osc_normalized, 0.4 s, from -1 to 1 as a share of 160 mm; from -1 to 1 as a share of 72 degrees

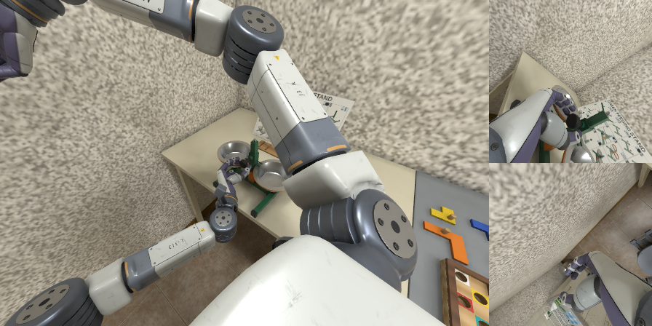R 638 44 1373, 0 100 0, 39 0 -92, 32, tips 15 23 124, 24 71 125, 6 70 125, -10 40 66, -21 39 59. L 398 -366 1010, 3 -100 1, -100 -3 7, 38, tips 16 -20 125, 24 -73 126, 6 -74 125, -10 -40 66, -21 -40 59. Base. Head -47 44. Camera 105 -60 1426, 49 -53 -69, -74 -68 0

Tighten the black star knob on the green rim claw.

[0.000, 0.000, 0.000, 0.000, 0.000, 0.000, 0.32, 0.000, 0.000, 0.000, 0.000, 0.000, 0.000, 0.000, 0.000, 0.000, 0.000, 0.000, 0.000, 0.000, 0.000, 0.000, 0.000, -0.004, -0.005, -0.017, 0.611, 0.003, 0.21, 0.000, 0.000, 0.000, 0.000, 0.000, 0.000, 0.000, 0.000, 0.000, 0.000, 0.000, 0.000, 0.003, 0.007, 0.009, 0.000, 0.000, 0.000, 0.000, 0.000]
